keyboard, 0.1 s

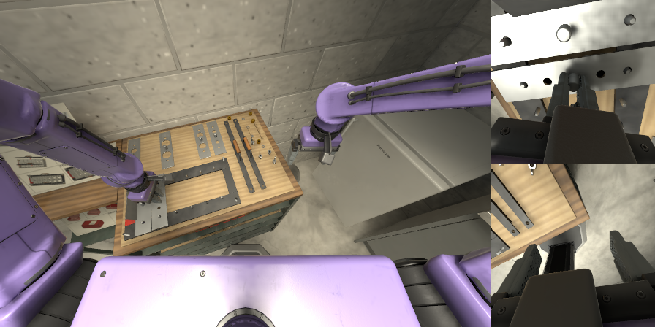R 195 433 287, 0 100 0, 100 0 0, 94. L -328 588 216, 0 100 0, 3 0 100, 14. Base. Head 0 58. Camera 631, 0 85 53, 100 0 0

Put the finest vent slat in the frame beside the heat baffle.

L> f2 x14
